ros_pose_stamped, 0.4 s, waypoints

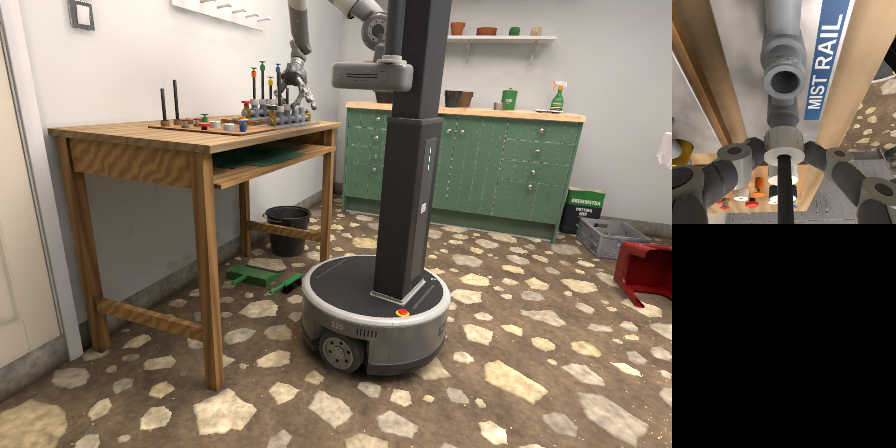R 500 -51 931, -13 49 -86, -98 -17 5, 31, tips 0 -28 175, 30 110 168, 0 26 177, -30 111 168. Base. Camera -606 1357 999, 48 -81 -32, -85 -52 5
pose: {position: {x: 0.5003, y: -0.0507, z: 0.9314}, orientation: {x: -0.734, y: 0.627, z: 0.214, w: 0.148}}
gripper: {position: 0.0310}
thumb: {thumb_x: 0.0000, thumb_y: -0.0283, thumb_z: 0.1748}
index: {index_x: 0.0303, index_y: 0.1104, index_z: 0.1679}
middle: {middle_x: 0.0000, middle_y: 0.0259, middle_z: 0.1775}
ring: {ring_x: -0.0303, ring_y: 0.1107, ring_z: 0.1678}
base: {forward: 0.0000, left: 0.0000, turn_left: 0.000}

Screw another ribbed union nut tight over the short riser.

pose: {position: {x: 0.4967, y: -0.0496, z: 0.9323}, orientation: {x: -0.469, y: 0.844, z: 0.149, w: 0.214}}
gripper: {position: 0.0166}
thumb: {thumb_x: 0.0000, thumb_y: -0.0109, thumb_z: 0.1690}
index: {index_x: 0.0303, index_y: 0.0976, index_z: 0.1748}
middle: {middle_x: 0.0000, middle_y: -0.0011, middle_z: 0.1668}
ring: {ring_x: -0.0303, ring_y: 0.0979, ring_z: 0.1756}
base: {forward: 0.0002, left: 0.0000, turn_left: 0.000}
